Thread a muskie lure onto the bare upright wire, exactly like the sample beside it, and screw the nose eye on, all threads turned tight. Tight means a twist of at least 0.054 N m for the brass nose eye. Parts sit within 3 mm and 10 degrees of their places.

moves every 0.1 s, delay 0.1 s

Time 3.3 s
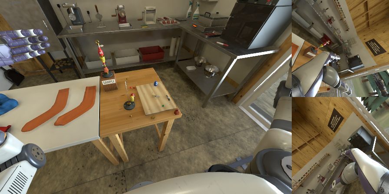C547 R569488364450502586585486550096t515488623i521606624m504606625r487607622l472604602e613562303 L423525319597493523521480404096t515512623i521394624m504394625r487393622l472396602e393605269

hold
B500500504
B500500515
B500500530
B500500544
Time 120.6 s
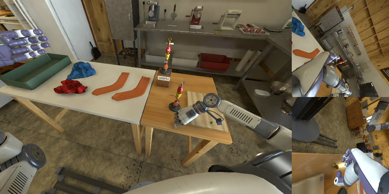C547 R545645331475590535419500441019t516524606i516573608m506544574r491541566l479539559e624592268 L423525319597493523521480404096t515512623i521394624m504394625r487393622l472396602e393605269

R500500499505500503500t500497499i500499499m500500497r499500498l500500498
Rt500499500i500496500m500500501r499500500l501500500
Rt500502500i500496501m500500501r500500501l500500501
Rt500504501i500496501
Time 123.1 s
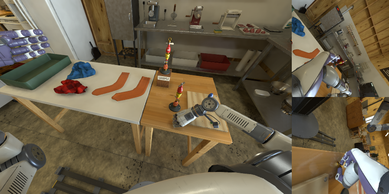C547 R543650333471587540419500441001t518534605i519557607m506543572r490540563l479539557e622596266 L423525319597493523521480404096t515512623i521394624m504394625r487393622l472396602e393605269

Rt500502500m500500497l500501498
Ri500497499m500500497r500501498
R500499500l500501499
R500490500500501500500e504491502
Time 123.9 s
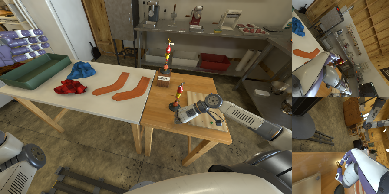C547 R544642333474589538414496450001t518534606i518557608m507544567r490542560l478541554e624592266 L423525319597493523521480404096t515512623i521394624m504394625r487393622l472396602e393605269

R507467508484529504500
R507468510483530506500
R506469510482530507500
R506470511482530508500
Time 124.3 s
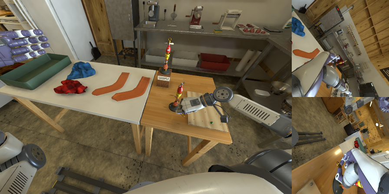C547 R547630336481594528403485484001t518534606i518557608m507544568r490541560l478541554e628583265 L423525319597493523521480404096t515512623i521394624m504394625r487393622l472396602e393605269

R506472511482529509500
R505473512482528511500
R505474513482528512500
R505476513483528513500e502498494
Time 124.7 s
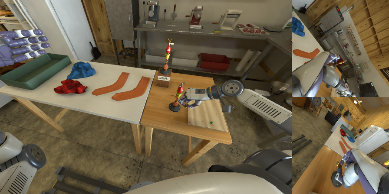C547 R549618340476596511408474530001t518534606i518557608m507544568r490541560l478541554e629582263 L423525319597493523521480404096t515512623i521394624m504394625r487393622l472396602e393605269

R504477513483528514500
R503478513483527516500
R503478514483526517500
R503480514483525518500
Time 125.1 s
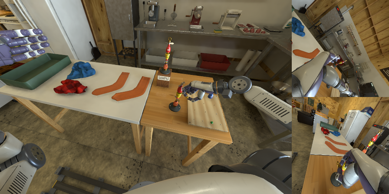C547 R550607345456590500438470572001t518534606i518557608m507544568r490541560l478541554e629581260 L423525319597493523521480404096t515512623i521394624m504394625r487393622l472396602e393605269

R502482514483525519500
R501483514484525520500
R500483515484524521500e501497497
R500485515485523522500e501495498
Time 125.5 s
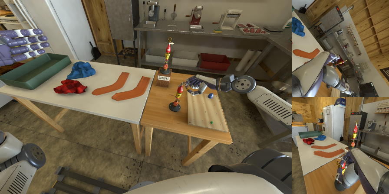C547 R550599351433575500475478594001t518534606i518557608m507544568r490541560l478541554e629582258 L423525319597493523521480404096t515512623i521394624m504394625r487393622l472396602e393605269

R499487515485522522500
R496491515487519520500
R494496515490515516500
R490503515495509509500
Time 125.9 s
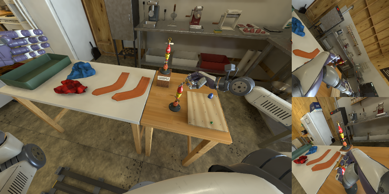C547 R548593358416553509507495600001t518534606i518557608m507544568r490541560l478541554e630580258 L423525319597493523521480404096t515512623i521394624m504394625r487393622l472396602e393605269

R489507513498504504500
R492506508
R497503503
hold
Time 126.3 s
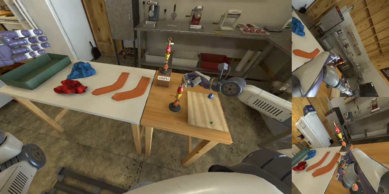C547 R545595362413548512513498599001t518534606i518557608m507544568r490541560l478541554e631574264 L423525319597493523521480404096t515512623i521394624m504394625r487393622l472396602e393605268

hold
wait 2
R501501500
R501502500
R501503500
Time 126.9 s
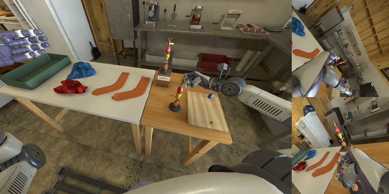C547 R545595362413548512513498599001t518534606i518557608m507544568r490541560l478541554e631574264 L423525319597493523521480404096t515512623i521394624m504394625r487393622l472396602e393605269

R500504500
R500504500
R500503500
hold
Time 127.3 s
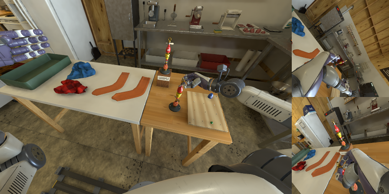C547 R545597362413548512513498599001t518534606i519557607m507544568r490541560l478541554e631574264 L423525319597493523521480404096t515512623i521394624m504394625r487393622l472396602e393605269

hold
Rt500501500l500500501
Ri500499500l500500501
Rt500499500i500501500l500500499
Rt500496501i500503500l500500499
Rt500494501i499505500
Rt499490500i498511500m500500502r500500502l501499502
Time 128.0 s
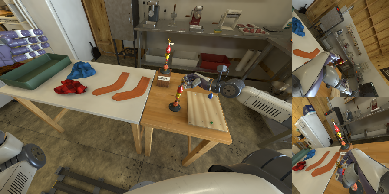C547 R545597362413548512513498599002t518534606i519557607m507544568r490541560l478541554e630574264 L423525319597493523521480404096t515512623i521394624m504394625r487393622l472396602e393605269

Rt499495499i499509500m500500504r500498503l501498503
R500500500m500500505r500498503
R500500500500499499500r500499503l500499502
R500499501499491493500m500500502l500500502e500490510
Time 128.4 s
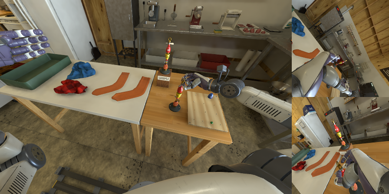C547 R545597362413548512513498599016t517525606i517568607m507544572r490540563l479539557e631574264 L423525319597493523521480404096t515512623i521394624m504394625r487393622l472396602e393605269

R499497502499482486500
R498496502500476482500m500500501r500501501
R498495501503472480500l501501501
R500494501505468478500r500500501e487425538
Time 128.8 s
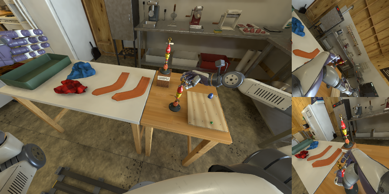C547 R545597362421562494492499600015t517526606i517569607m507543574r490540565l478539559e630566271 L423525319597493523521480404096t515512623i521394624m504394625r487393622l472396602e393605269

R499492502508466477500l500500501
R495494501511465477500
R495494501514464479500
R497495501516464481500
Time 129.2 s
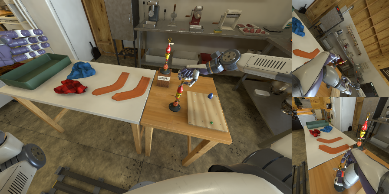C547 R545596361453584473448499585015t517526606i517569607m507544574r490540566l479539560e623540286 L423525319597493523521480404096t515512623i521394624m504394625r487393622l472396602e393605269

R498496500518465483500
R499498499520465485500t500505500i500494500
R499499499522465488500t500506501i500498500
R499499500522467492500t500503500i500498499m500500498r500500498l501500498
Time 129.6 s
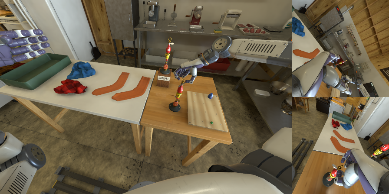C547 R546594362489598481413500549014t517527606i517567607m507544574r490540566l478539560e617533294 L423525319597493523521480404096t515512623i521394624m504394625r487393622l472396602e393605269

R499500500514478496500t501507500i501495500m499500500r500501500l501500500
Ri500496501m500500501r500500501
R500500500501499500500t500501500i500496501m500500501r500500501l500500501
Rt500499500i500495500
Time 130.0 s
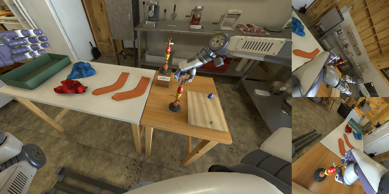C547 R546594363500600500402500519003t518534606i518562608m506543574r490540566l479539559e616533295 L423525319597493523521480404096t515512623i521394624m504394625r487393622l472396602e393605269

Rt500500501
Rt500502500
R500500500500502500500t500500499i500498499
R501500500500516500500t500502500i500499500
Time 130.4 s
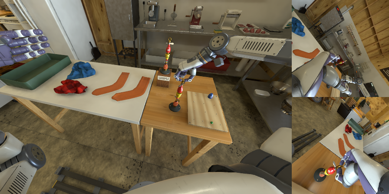C547 R546594363500600500402500519001t518534607i518558608m506543574r490540566l479539560e616533295 L423525319597493523521480404096t515512623i521394624m504394625r487393622l472396602e393605269

R502500500500533499500t500500499i500498499r500500499
R501500499500541500500t501503498i501496498m500500498r500500497l500501498
R501500499500539500500t501504497i501494497m500500497l501500497e498470484
R501499499500536500500t501504498m500500497r500500497l501500497
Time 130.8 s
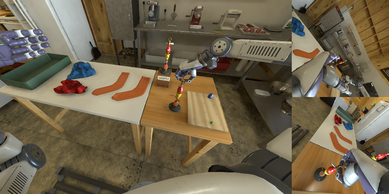C547 R546594363501600500412501547000t517536606i518557608m506543574r490540566l479539560e619531290 L423525319597493523521480404096t515512623i521394624m504394625r487393622l472396602e393605269

R501499499500534500500t500503499m500500497r500500497l501500497
R500499498501533500500t500501500i501497499m500500497r500500497
R500499498500532500500i500498499m500500497r500500497l500500498e467456500
R499500498499531499500t500500501i500499499m500500497r500501498l500501499e481480505
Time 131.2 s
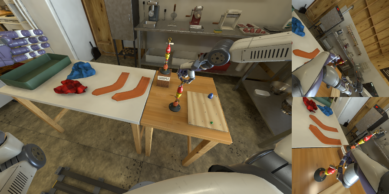C547 R547595362500600500451500587000t518537605i519556608m507544569r490540561l479539555e611512286 L423525319597493523521480404096t515512623i521394624m504394625r487393622l472396602e393605268

R499501498500533499500t500499501m500500499e495503510
R500501499500543499500i500499500m500500501r500501501l500500501e496510519
R501500499500553500500m500500503r500500502l500500502
R500500499500558499500m500500503r500500503e466494533
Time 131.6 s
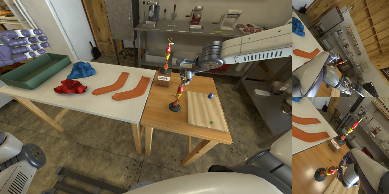C547 R547594362500600500498500600000t517536606i519556607m507543567r490541560l479540554e606509290 L423525319597493523521480404096t515512623i521394624m504394625r487393622l472396602e393605269

R498500499500559499500t500499500i500500499m500500503l500500502e466505538
R498501498500559500500r500500502e471517540
R499501498500548500500i500499500e477518533
R500501500499506499500t500501500i500499501m500500499r500500499l500500499
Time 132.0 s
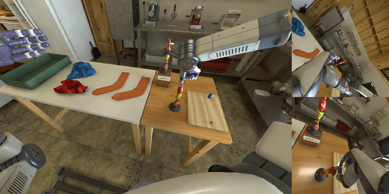C547 R547594361500600501572500569000t517535606i519557607m507543571r490541563l479540557e594511305 L423525319597493523521480404096t515512623i521394624m504394625r487393622l472396602e393605269

R501501500499465500500t500499500i500501501
R502500500499443500500t500497500i499504500
R502500500500439500500t500494501i499507500e556534465
R501501502500441500500t500492500i498511499m500500502r500500502l500500502e551536465
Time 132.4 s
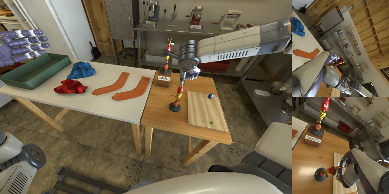C547 R547594362500600499552500585002t517534606i518558608m507543570r491541562l478540556e602517302 L423525319597493523521480404096t515512623i521394624m504394625r487393622l472396602e393606269

R499501502500444501500i499508500l501499502e535520467
R498499502501450501500m500500503l501499502e520504474
R499498501502457501500r500500502l500500502e512502482
R499499501501461501500
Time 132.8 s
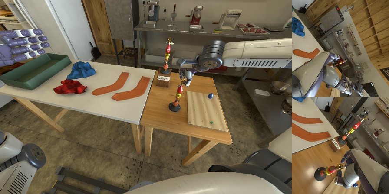C547 R547595362501600499485501599014t517526606i517567608m507543572r491541564l479539558e616525289 L423525319597493523521480404096t515512623i521394624m504394625r487393622l472396602e393605268

R500500502500462501500m500500501l500500501
R500500503500463501500
R500500502500463501500
R499500501500462500500
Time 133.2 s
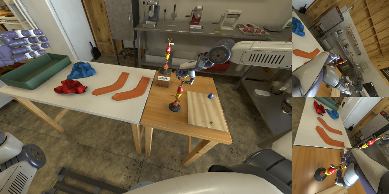C547 R546595362501600500431501572014t517526606i517568608m507543574r491541566l479539559e619530288 L423525319597493523521480404096t515512623i521394624m504394625r487393622l472396602e393605268

R498500500501458500500
R498500500501454501500t500501500i500499500
R498500500500449501500t501509500i501492500
R498500500500443500500t500503499i500497499m500500499
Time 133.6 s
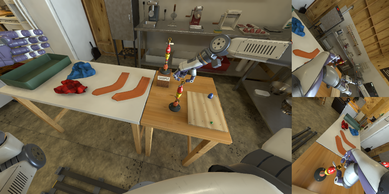C547 R546595363501600500403500522014t517526606i517568608m507543574r491541566l479539559e617534295 L423525319597493523521480404096t515512623i521394624m504394625r487393622l472396602e393605269

R497500500500451500500t501504500i501495500m499500500
R498500500500467500500i501495500
R500500500500499500500
R502500500500534499500t500502500
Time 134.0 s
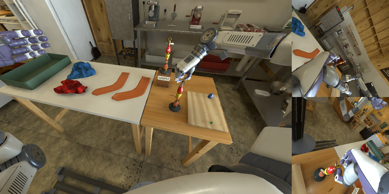C547 R546595362500600500409500459005t518532606i518561608m506543574r491541566l479539559e606533307 L423525319597493523521480404096t515512623i521394624m504394625r487393622l472396602e394605268

R504500499500552500500t500503500i500499500
R503499499500554501500t500503500
R502500500500550501500t500500499i500497498
R500500500500546500500t500501498i500495497m501501498r499500498l500500498
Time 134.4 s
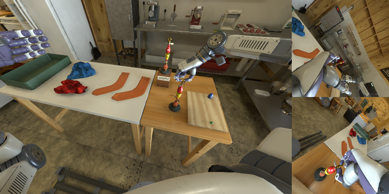C547 R546595363500600500400500506002t518534607i519559608m506543574r491541566l479539559e615534296 L423525319597493523521480404096t515512623i521394624m504394625r487393622l472396602e393606269

R500499500501542500500t500503497i501493496m501500497r499500497l501500497
R501499499501539500500i501495498m500500497e500477485
R501499499501537500500t501505498i501494498m500500497r500500497l501501497
R500499499500536500500m500500497r500500497
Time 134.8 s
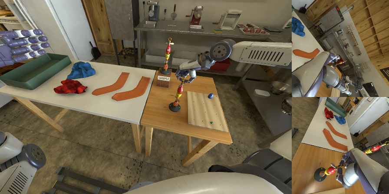C547 R546595362500600500427500569001t518535605i519557607m507543571r490540563l479539557e619529288 L423525319597493523521480404096t515512623i521394624m504394625r487393622l472396602e393605268

R500499498500535500500t500505498m500500497l500500498e487476501
R500500498500537500500m500500497r500501497l500500498e493495507
R500500498500542500500t500504498i501496498m500500497l500500498e495509516
R501499499500548499500t500502500i500498500r500501498l500501498e488509525
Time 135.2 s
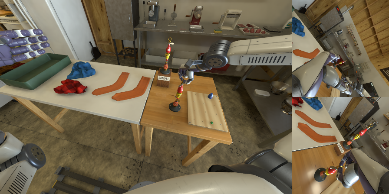C547 R547595362500600500470500595000t518537605i519554607m507543567r490541560l479540554e615520288 L423525319597493523521480404096t515512623i521394624m504394625r487393622l472396602e393605269

R500499498500554499500t500500501i500499500m500501499r500501499l500501499e472492532
R499500498500559499500t500499501m500501501r500500501l500500501
R498500498500563500500t500498501m500500503r500500502l501500502
R498500498500563500500m500500504r500499503l501499503e444482535
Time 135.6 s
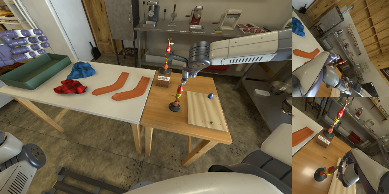C547 R547594362500600500542500591000t518538605i519554607m507544565r490542558l478541553e604517299 L423525319597493523521480404096t515512623i521394624m504394625r487393622l472396602e393605269

R498500499499549499500i500499500m500500504r500500503
R498501499499524499500r500500503l500499502e481501514
Rm500500502r500500502l500500502
Ri500499499m500500502r500499502
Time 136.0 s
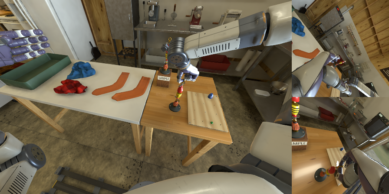C547 R547594361500600500589499546000t517536606i519555608m507544570r490541562l479540556e589513309 L423525319597493523521480404096t515512623i521394624m504394625r487393622l472396602e393605268

Rl500500501
R500500499499495500500l500500501
R501500500499474500500t500497500i500503500m500500501r500500501
R501500501500452500500t500493502i499508500m500500502r500500502l500500501
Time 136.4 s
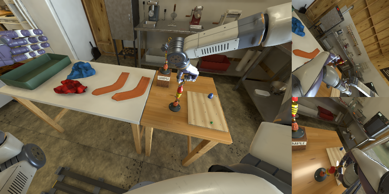C547 R547594361500600500588500548000t518536606i519556608m507544572r490540564l478540558e589513309 L423525319597493523521480404096t515512623i521394624m504394625r487393622l472396602e393605268

R502500501500441501500t499491500i498511500l500500501
R502500501500439501500i499509500m499500502
R501500502501441501500l501500501
R499500502501444500500t500499500e536520467
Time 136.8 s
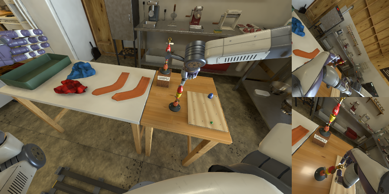C547 R547594362500600499533501594012t517527606i517566608m506544574r490540566l478540559e607520299 L423525319597493523521480404096t515512623i521394624m504394625r487393622l472396602e393605269

R499500502501451501500e519504474
R499498502501457501500e511500482
R499499502501461501500
R500499502501463501500
